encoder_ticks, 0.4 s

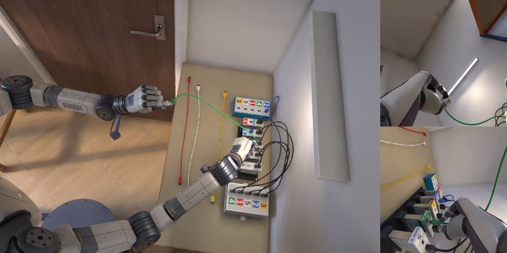R joints 32 23 12 68 28 -46 -69, 717 -512 948, 45 -54 -71, 84 53 13, 0, tips 15 40 124, 16 55 125, 7 44 69, -10 41 62, -22 40 55. L joints 60 9 -76 82 77 27 -34, 600 -214 1182, 62 -77 -13, 8 23 -97, 0, tips 16 -36 124, 16 -55 126, 7 -45 62, -10 -44 56, -22 -42 51. Torso joints 771. Base. Camera 263 -493 2000, 35 20 -91, 57 -82 4
2413,2310,2189,2826,2364,1527,1259,0,15,40,124,16,55,125,7,44,69,-10,41,62,-22,40,55,2727,2152,1178,2979,2921,2354,1663,0,16,-36,124,16,-55,126,7,-45,62,-10,-44,56,-22,-42,51,771,0,0,2048

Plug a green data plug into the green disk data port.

2415,2312,2188,2827,2364,1524,1260,0,15,43,122,17,49,123,7,44,69,-11,41,61,-21,40,55,2726,2152,1178,2979,2922,2354,1663,0,16,-47,121,18,-44,122,7,-45,62,-10,-43,56,-22,-42,51,771,0,0,2048
